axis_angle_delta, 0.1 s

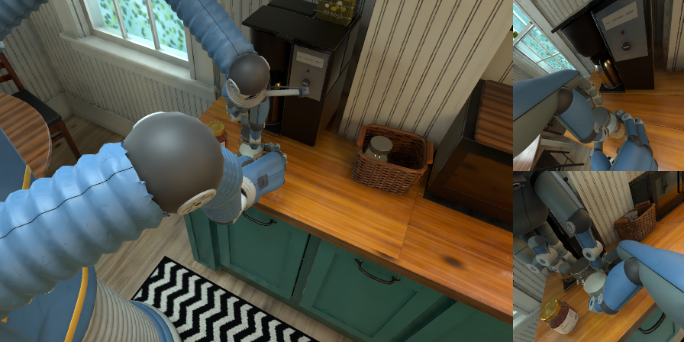R 666 252 997, 0 85 -53, 100 0 -1, 67, tips 27 27 198, 42 120 200, 11 120 200, -19 69 90. L 668 261 1095, 2 -2 -100, -14 -99 1, 68, tips 26 -27 198, 42 -121 200, 11 -121 199, -18 -65 105. Camera 449 -438 1768, 21 62 -76, 96 -29 3

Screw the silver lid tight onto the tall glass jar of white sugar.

right position: 0.0 -0.1 0.1; rotation: 0.45 -0.88 -0.17 0.2; gripper: 5.2; thumb: 0.3 3.1 -0.6; index: -0.1 -1.7 -0.3; middle: 0.0 -1.4 -0.4; ring: 0.0 0.0 0.0
left position: -0.2 0.0 -0.1; rotation: 0.02 0.04 1.00 30.5; gripper: 6.6; thumb: 0.1 -0.2 0.0; index: 0.0 0.0 0.0; middle: 0.0 0.0 0.0; ring: 0.0 -0.1 0.0
